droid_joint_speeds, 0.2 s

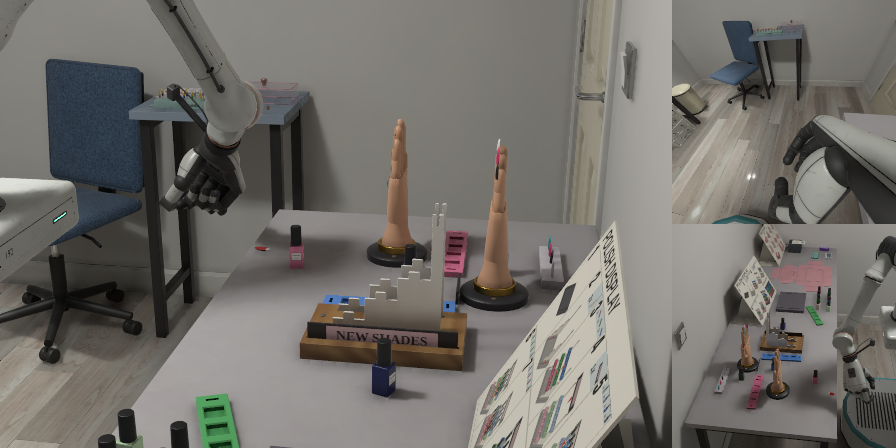R joints -45 38 112 42 53 -84, 253 432 59, -59 -18 -79, 10 95 -29, 11, tips 24 43 155, 25 90 156, 9 62 106, -14 57 93, -30 56 85. Torso joints 586. Base. Camera 857 -1181 627, -16 93 -33, 99 17 -1

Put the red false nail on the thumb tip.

[0.19, -0.10, 0.12, 0.98, -0.57, -0.97, 0.92, 0.000, 0.000, 0.000, 0.000, 0.000, 0.000, 0.000, 0.000, 0.000, 0.000, 0.000, 0.000, 0.000, 0.000, 0.000, 0.000, 0.000, 0.000, 0.00]
